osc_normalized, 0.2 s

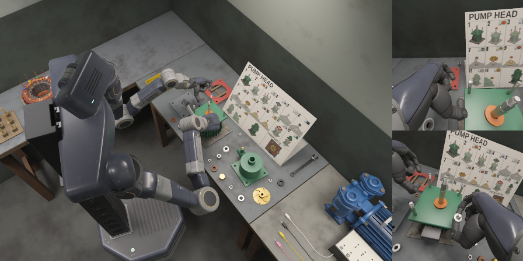R 460 91 157, -4 33 -94, 99 13 0, 6, tips 18 32 107, 20 60 108, 6 45 63, -10 43 56, -22 41 51. L 511 240 158, 33 -41 -85, -79 -61 -1, 30, tips 16 -16 107, 16 -78 108, 6 -43 74, -10 -40 66, -21 -39 60. Base. Camera 198 -695 1466, 13 50 -86, 95 -31 -3

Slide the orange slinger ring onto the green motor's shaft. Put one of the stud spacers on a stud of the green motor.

[0.000, 0.003, -0.101, 0.000, 0.000, 0.000, 1.00, 0.000, 0.000, 0.000, 0.000, 0.000, 0.000, 0.000, 0.000, 0.000, 0.000, 0.000, 0.000, 0.000, 0.000, 0.000, 0.001, 0.002, 0.003, 0.000, 0.000, 0.000, 0.38, 0.000, 0.000, 0.000, 0.000, 0.000, 0.000, 0.000, 0.000, 0.000, 0.000, 0.000, 0.000, 0.000, 0.000, 0.000, 0.000, 0.000, 0.000]
